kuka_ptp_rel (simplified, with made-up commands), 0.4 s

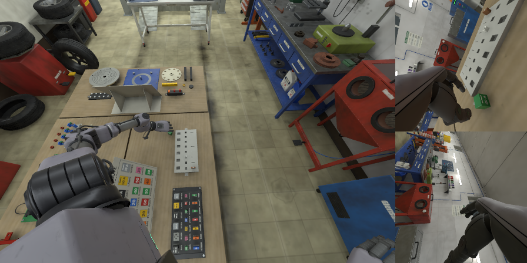R joints -11 52 135 154 46 -163, 509 -376 1270, 72 -62 -30, 67 53 52, 96, tips 15 -12 123, 26 105 124, 5 106 125, -16 106 122, -40 102 103. L joints -22 54 74 129 -27 -125, 346 571 908, 45 25 -86, -67 73 -14, 23, tips 15 -20 125, 23 -73 126, 5 -44 74, -11 -40 66, -27 -38 59. Torso joints 667. Base. Camera 201 51 1763, 31 38 -87, 78 -63 0

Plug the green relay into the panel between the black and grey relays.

L: PTP_REL {A1 -1.31, A2 0.55, A3 -2.64, A4 11.51, A5 -4.89, A6 -19.61}
L: GRIP(22.7)
